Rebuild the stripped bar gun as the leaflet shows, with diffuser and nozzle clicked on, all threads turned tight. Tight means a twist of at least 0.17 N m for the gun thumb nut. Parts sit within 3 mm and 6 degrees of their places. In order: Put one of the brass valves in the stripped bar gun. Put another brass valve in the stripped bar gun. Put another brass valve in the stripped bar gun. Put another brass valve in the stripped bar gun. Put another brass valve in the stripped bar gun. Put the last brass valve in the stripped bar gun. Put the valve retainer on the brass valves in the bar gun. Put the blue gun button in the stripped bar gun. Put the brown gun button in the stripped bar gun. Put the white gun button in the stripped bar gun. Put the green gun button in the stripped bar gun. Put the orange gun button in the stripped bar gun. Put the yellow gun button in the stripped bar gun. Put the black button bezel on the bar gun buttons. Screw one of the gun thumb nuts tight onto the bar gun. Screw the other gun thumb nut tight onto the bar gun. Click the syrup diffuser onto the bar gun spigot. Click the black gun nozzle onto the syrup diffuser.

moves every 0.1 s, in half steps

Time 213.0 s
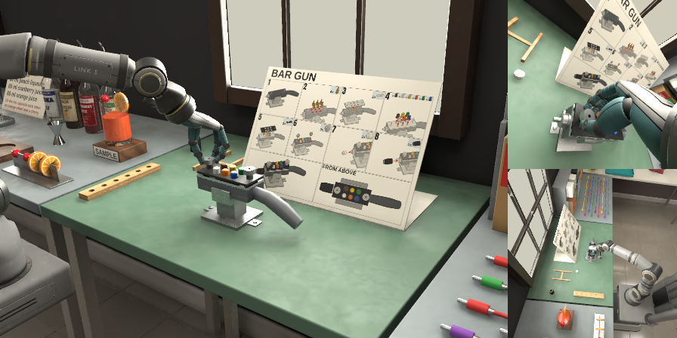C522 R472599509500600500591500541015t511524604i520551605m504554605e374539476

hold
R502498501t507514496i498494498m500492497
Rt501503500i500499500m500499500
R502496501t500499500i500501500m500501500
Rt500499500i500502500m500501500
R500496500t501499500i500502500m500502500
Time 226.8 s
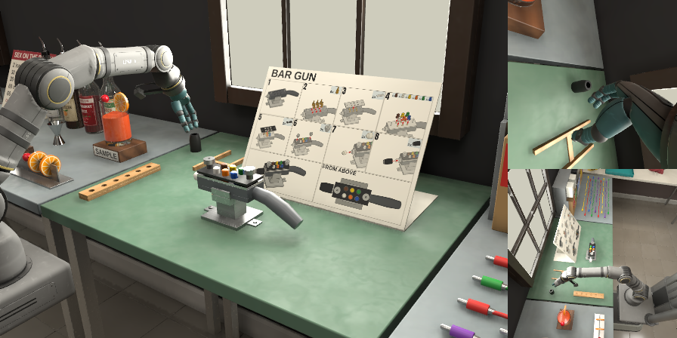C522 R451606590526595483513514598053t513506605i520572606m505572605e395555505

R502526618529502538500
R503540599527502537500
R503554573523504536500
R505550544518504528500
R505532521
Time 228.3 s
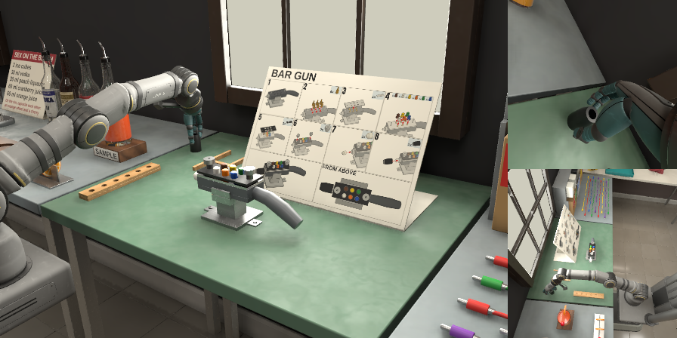C522 R451620608500600500514500599045t513510605i520568606m505567605e404580519

R501508498i500495500m500495500
Rt500504500i500494500m500495500
Rt500504500i500494500m500495500
Rt500504500i500494500m500495500
Rt500505500i500494500m500495500
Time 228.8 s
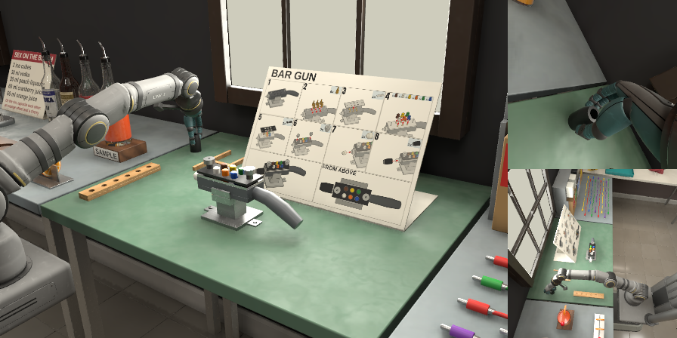C522 R451621608500600500514500599031t513515605i520559606m505559605e405580518

R500496500t500505500i500494500m500495500
R501492498499500497500t500502500i500498500m500499500
R497480486489496490500t501516496i499492497m500493497
R493466468479492482500t503531489i498486495m500487494
R489464443471488475500t505540482i497480492m499482491
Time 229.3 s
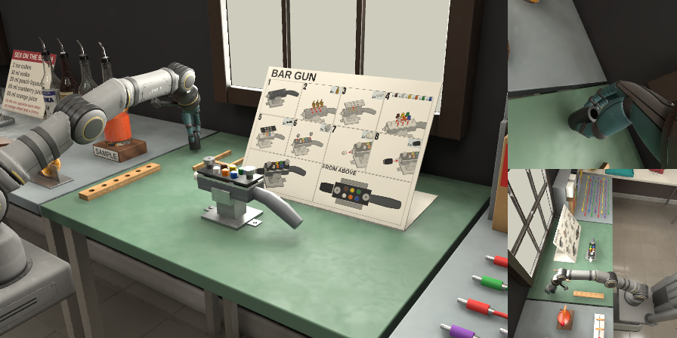C522 R451619606504600496512504599025t513518605i520556605m505556605e403578518

R489468419466488471500
R489478400464488470500i497478492m499480491
R488484392464488470500
R489490388463488472500
R490494386463488472500
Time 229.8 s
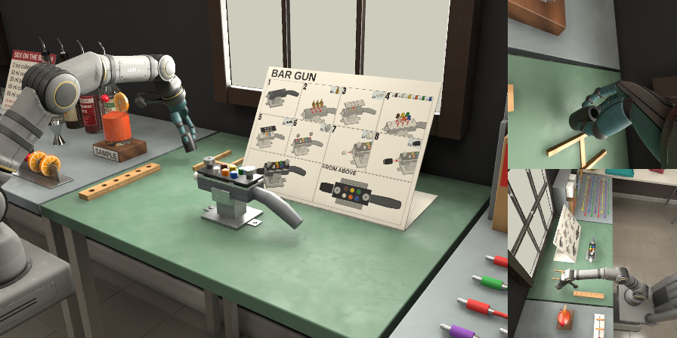C522 R449613584529591471506528596021t513520604i525553605m500554604e396558508

R494496387463490472500
R494496387463490472500
R496496392463490472500t504538482i492480491m505482491
R496498394461488471500
R498500399461490473500
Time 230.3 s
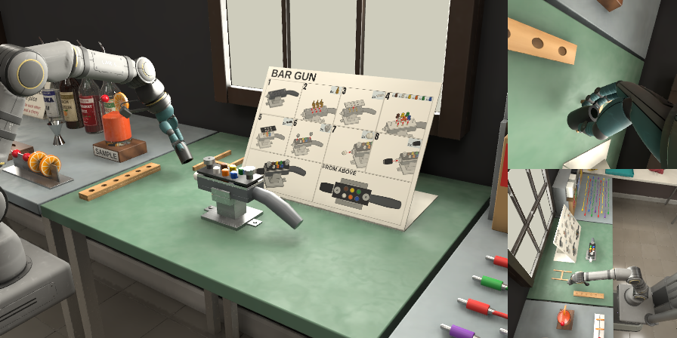C522 R449612563547576455507548587023t511520604i525553605m508557606e385547498

R497500401461490473500
R500500406463490474500t509537482i491479491m495479490
R502500407463490472500t512537483
R502500411463490472500
R503502416461490473500t513537482i489481491m500478489
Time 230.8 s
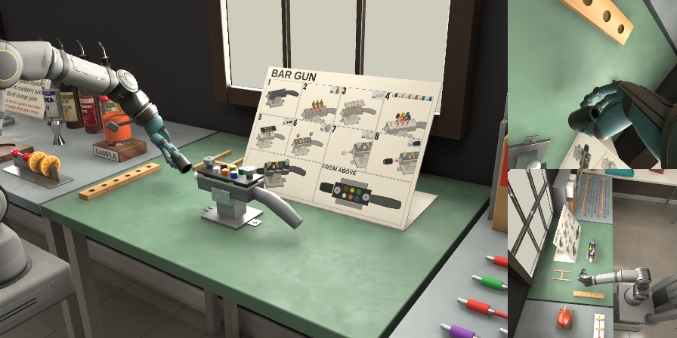C522 R449612541565548441514569571021t510520604i527551605m503556605e377542491

R505502421461490473500i489480490
R510504425461490473500
R514502431463490474500m499481490
R516504438463490474500
R522504446463490474500
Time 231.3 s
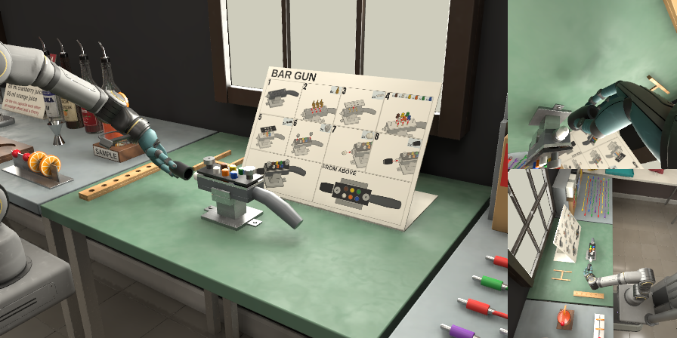C522 R452611526576517437524583551021t521520604i519556606m500551604e374540488

R524504456465490474500t499538482i497476490
R519504471473492482500
R512502485t496537482i497475489m504485492
hold
Rt496537482
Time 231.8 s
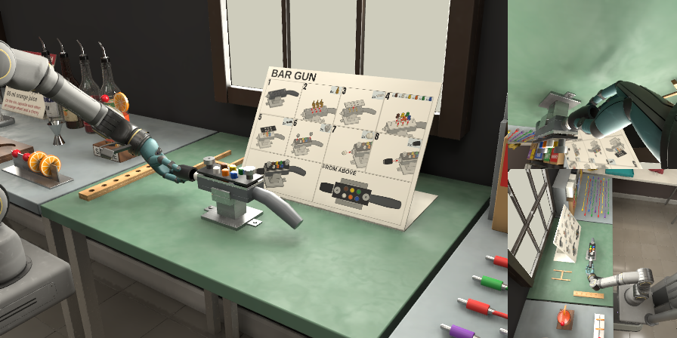C522 R455611521579500439530587540021t520520604i517556606m499551604e375541490

Rt495537483i499476490m505484491
hold
R503500499t493537483m505483490
R507500498
R512502496t492537483
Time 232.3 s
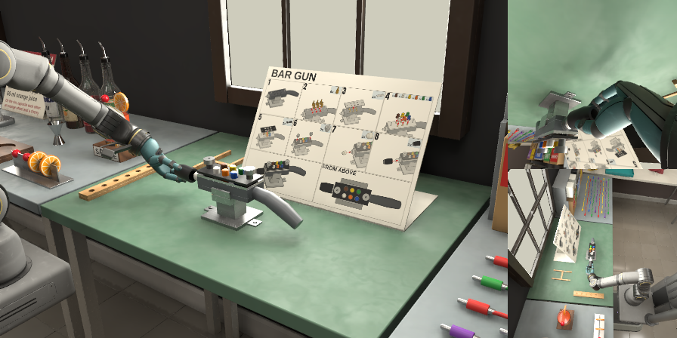C522 R455611521579500439530587540023t517519605i514557606m502553605e375541490

R515502495502500501500t493538482i502476491m503483490
R513502492
R513500492t499533487i504482494m500486494
R512500490t505529490i503486495m499490496
R515498488t511532489i501485494m498487495
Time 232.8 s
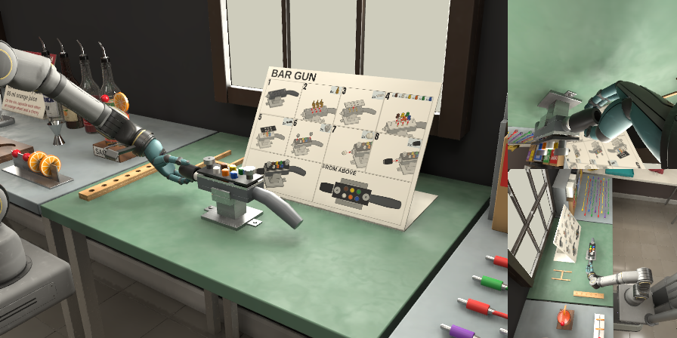C522 R457612520580501439530586541022t500520603i519553605m507556605e375541490

R516498486t514536486i498482493m498483492
R516498486t515537484i498481492m498481491
R514498490t515538484
R514498490t515538484
R514498490
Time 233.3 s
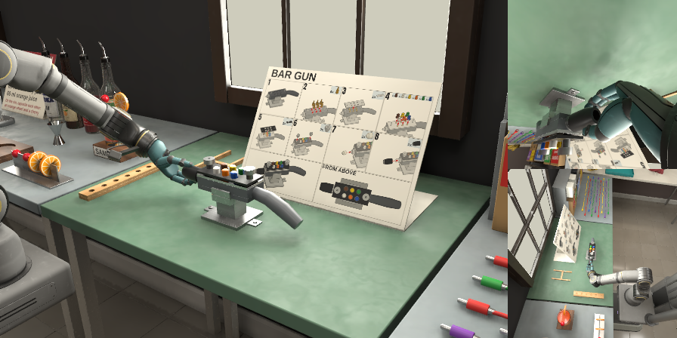C522 R460612518579501439530586541023t503519603i519553605m508555605e376541490

R516500486t516539483m497482492
R518500485
R521500482
R524500481
R522498480t512540481
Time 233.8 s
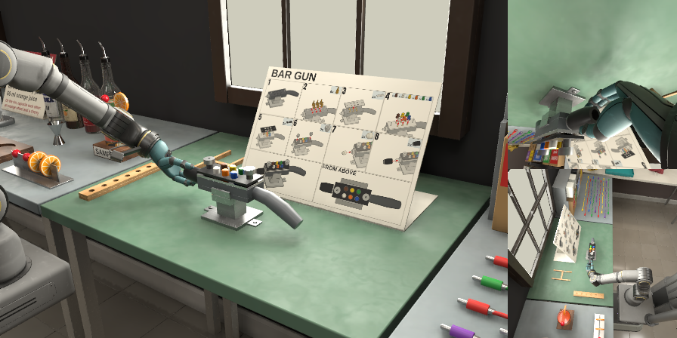C522 R461612518580501440529586541024t508518604i519554605m507555605e376541489

R525498477t509540482
R526500475
R501500496
hold
hold
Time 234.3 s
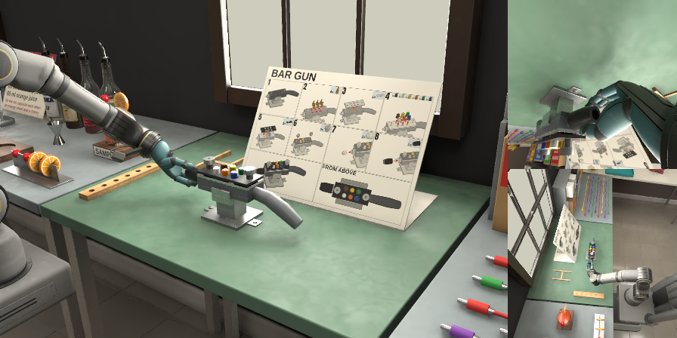C522 R462612517580501439530586541024t508519604i519555605m507555605e376541489

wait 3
R494498498
R491498501
hold
Rm498481491
hold
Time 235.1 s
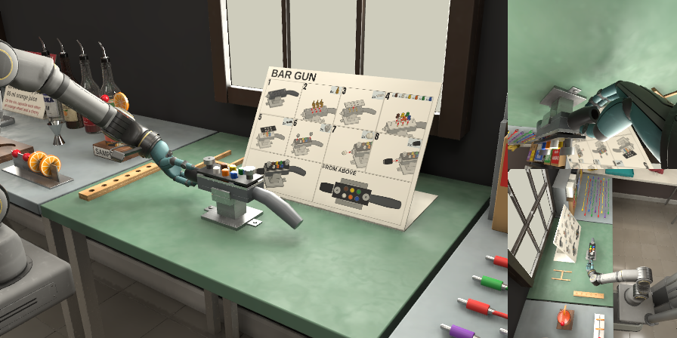C522 R461612517579501439530586541024t508519604i519555605m507555605e376541489

hold
R498498499500500500500
hold
hold
hold
R500498500500500500500
hold
hold
hold
R500500500500500500500
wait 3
Rt507533488i498484494m496484492
Rt502513497i499494498m498494498
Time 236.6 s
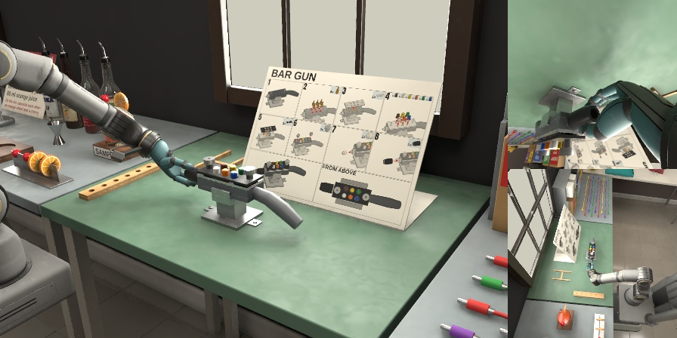C522 R462612517580502440529586542024t509518604i520555605m508555605e376541489

Rt500499500i500501500m501500500
Rt500499500m501501500
Rt500499500i500502500m501502500
Rt500499500i499502500m500502500
Rt501497500i499505500m500505500
Rt503493500i500510500m499510500
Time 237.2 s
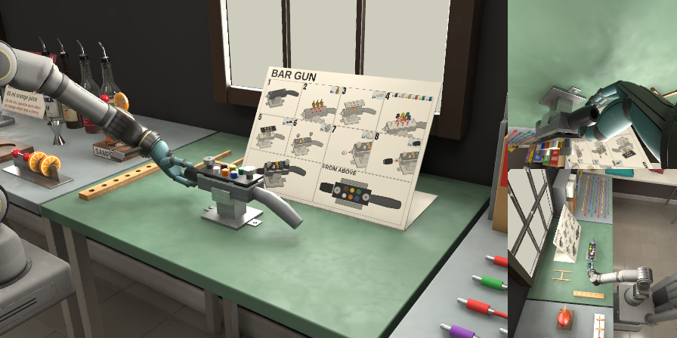C522 R461612517580502440529586541032t508515604i520559606m509559605e376541489

Rt503490500i500514500m499513500
Rt503492500m499511500
Rm497507500
hold
R499500502t501500500m498501500
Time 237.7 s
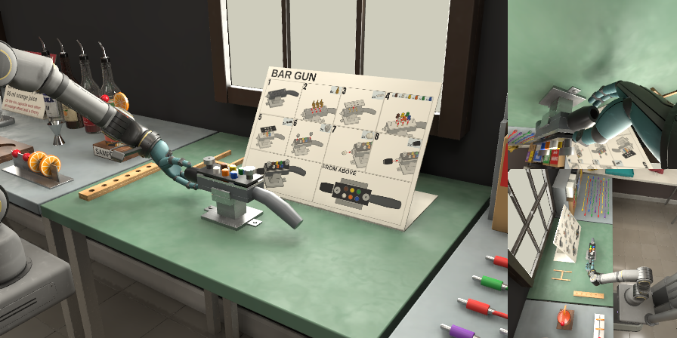C522 R461612517580502440529586541055t512505604i520572606m507573605e376541489

R477500515498502499500
R454498532
R442486543
R445472542499500502500
R448452539
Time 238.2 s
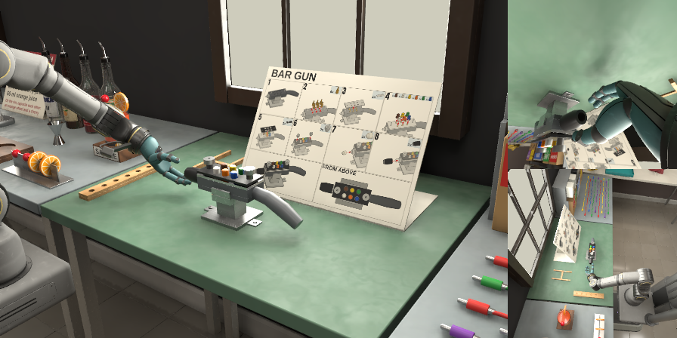C522 R454610523580501439530586541055t513505604i520573606m505573605e374541490

R449440537
R454438534
R461444531501502498500
R475462521
hold
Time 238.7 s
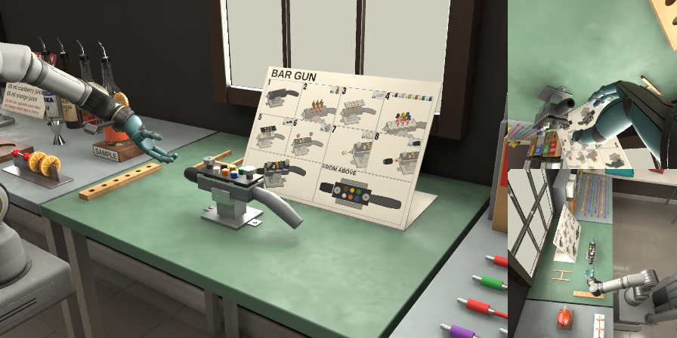C522 R445600529579502439529586541055t513505604i520573606m505573605e370539487

hold
hold
hold
R519516490498500499500t500503500i500499500m500498500
R533534478t500504500
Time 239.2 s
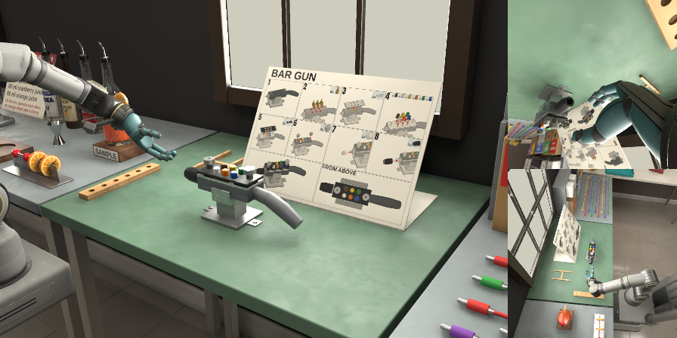C522 R444599530579501439530586540054t513506604i520572606m505573605e370539487

R551554465t501517499i500493500m500492499
R555562458498500499500t500503500i500497500m500497500
R548558460t501514498i500493499m500492499
R540548466500498500500t499494501i500501500m500501501
R534530470t499494500
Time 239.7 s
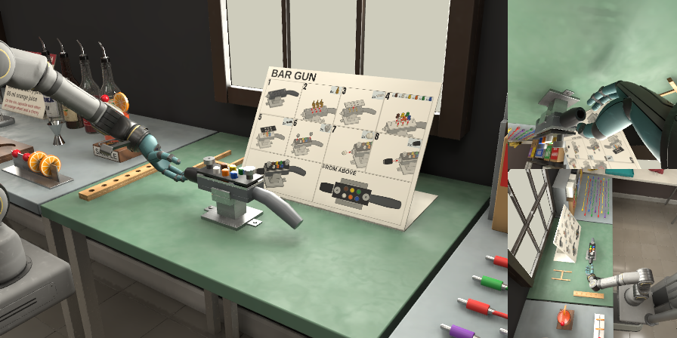C522 R455610522579500439531587539038t513516604i520567605m505566605e374541490

R536516470
R536504470m500501500
R535500474
R523498483
hold
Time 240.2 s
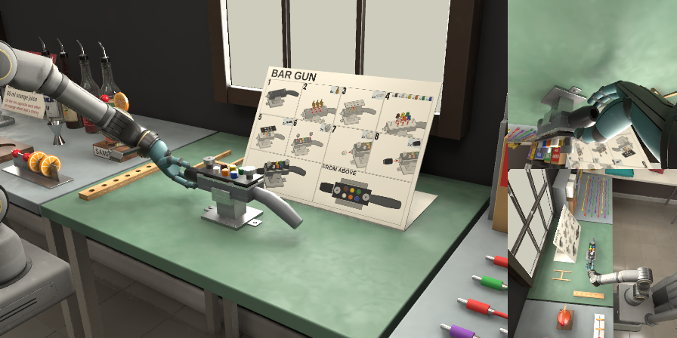C522 R461611517579500439530587540046t512510604i520569606m505568606e376541489

R505500498
R503500499
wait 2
Rt500506501i500495500m500495500
hold
Rt500505500i500495500m500495500
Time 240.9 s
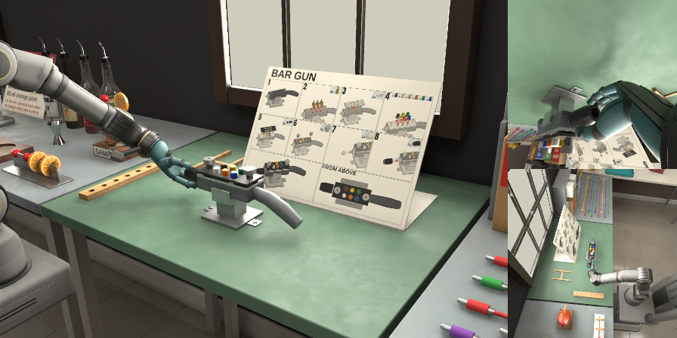C522 R461611517580500439530587540039t512514605i520565606m505565605e376541489

Rt500505500i500494500m500495500
Rt500505500i500494500m500495500
Ri500494500m500495500
Rt500499500i500494500m500494500
Rt501507498i500496499m500497499
Rt502523493i499489497m500491496
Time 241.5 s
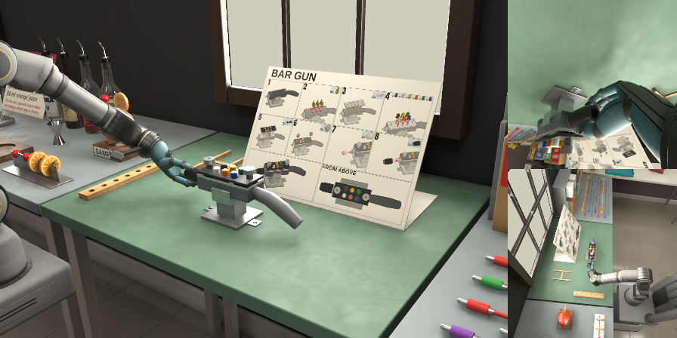C522 R461612517580500439530587540029t512517605i520558606m505558606e376541489

Rt504536485i498483494m499485493
Rt505539482i498480493m499482492
Ri497479492m499481491
Rt505532487i497483494m500485493
Rt505528490i497485495m500487495
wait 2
R503500499
R506500496
R509500493
R512500490t505531488i498484495m499486494
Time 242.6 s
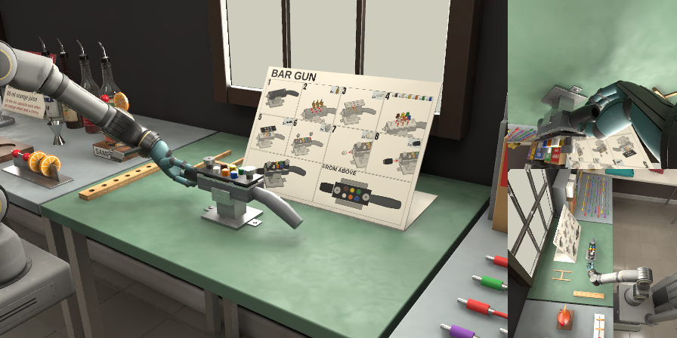C522 R461611517580500440530587540025t512520604i520557605m506557605e376541489

R516500486t506534486i498482494m499484494
R520500486t506537483i497481493m499483493
R523500483t507538481i497480492m499482492
R524500481
R524500481t505538482i497480493
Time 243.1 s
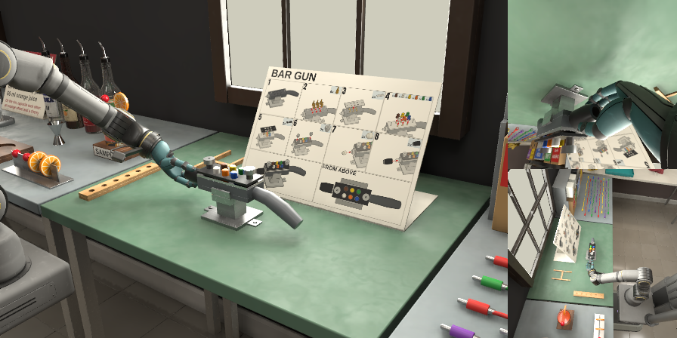C522 R462611516580500440530587540024t512520604i520557605m504556604e376541489

hold
hold
hold
R512498490
R506498494
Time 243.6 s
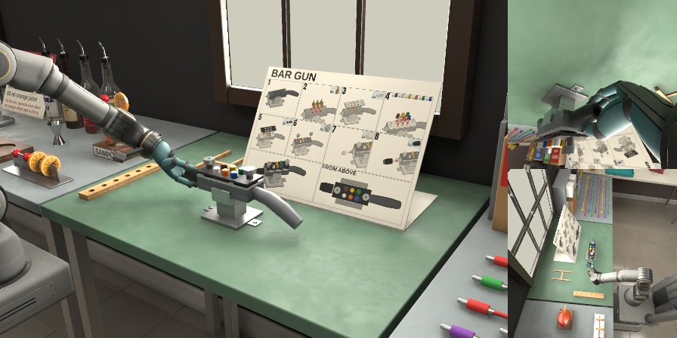C522 R463612516580500440530587540023t510520604i519557605m503555604e376541489

hold
R506500494
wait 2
R503500499
R497500501
R497500503
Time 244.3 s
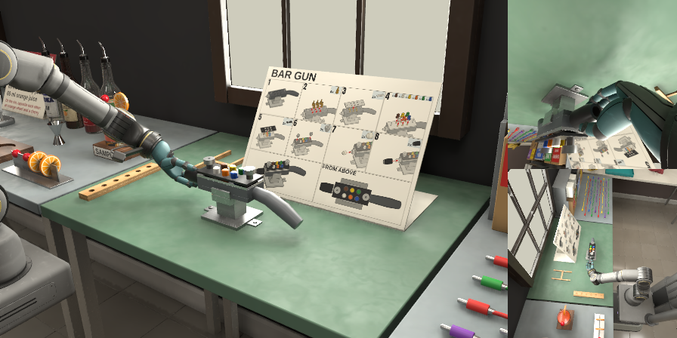C522 R462611516580500439530587540023t510521604i519557605m503556604e376541489

hold
hold
hold
R497500503
R494500504
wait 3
R500500500
hold
hold
